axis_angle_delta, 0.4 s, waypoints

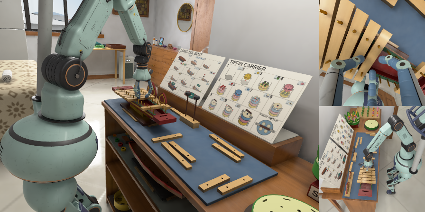R 389 196 127, 3 1 -100, -1 -100 -1, 38, tips 0 -29 147, 22 14 147, -22 14 146. Base. Camera -144 -860 501, 49 80 -34, 86 -50 7

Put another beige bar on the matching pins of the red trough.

position: 0.0 -0.2 0.4; gripper: 4.1; thumb: 0.0 0.1 -0.1; index: 0.2 0.1 0.0; middle: -0.3 0.0 0.0
